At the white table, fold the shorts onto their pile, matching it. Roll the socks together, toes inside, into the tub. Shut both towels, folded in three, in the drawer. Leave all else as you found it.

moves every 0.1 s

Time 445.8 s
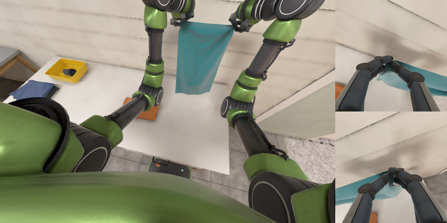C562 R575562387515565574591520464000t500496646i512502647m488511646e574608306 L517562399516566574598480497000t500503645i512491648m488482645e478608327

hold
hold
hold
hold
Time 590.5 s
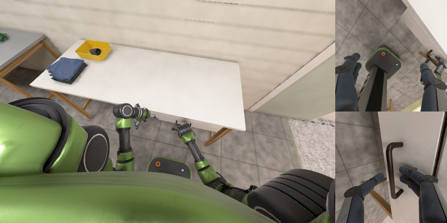C562 R531719331516570570516428568033t500476645i512526647m488526647e557655224 L464672319505600502591494540126t500575645i512426646m488426646e449652232

hold
hold
Ri500499500m500499500
hold
L500499498
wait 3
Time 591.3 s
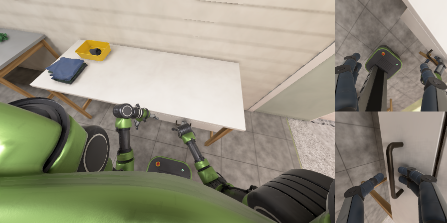C562 R532719331516570570516428568031t500476645i512523647m488523647e557655224 L464672319505600502591494540126t500575645i512426646m488426646e449652232

R500498499t500499500i500501500m500501500
R499496496t500490500i500510500m500510500
R498492492t500482500i500518500m500518500
R497487487t500476500i500525500m500524500
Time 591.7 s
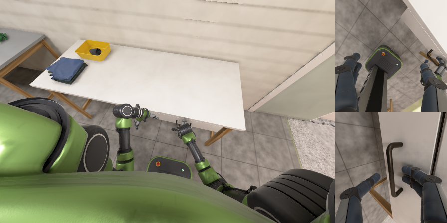C562 R531718329516570570516428568054t500464645i512534647m488535647e557655224 L464672319505600502591494540126t500575645i512426646m488426646e449652232

R497483483t500473500i500527500m500527500
R496481480t500474500i500526500m500525500
R496480479t500476501i500526500m500526500
R498480479498500500500t500484500
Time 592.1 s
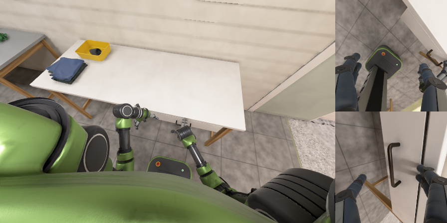C562 R530711323516570570516428568119t500432646i512568648m488567648e559654219 L464672319505600502591494540126t500575645i512426646m488426646e449652232

R500480479497500500500t500490499i500510499m500511499
R503480479496500501500i500503499
R505481479497500501500
R507481479497500501500
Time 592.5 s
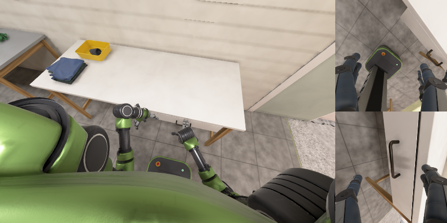C562 R530706317516572567517431571126t500426645i512573647m488573647e562654214 L464672319505600502591494540126t500575645i512426646m488426646e449652232

R508482478497500501500
R509481478496500501500
R509482479
R510482479496500500500
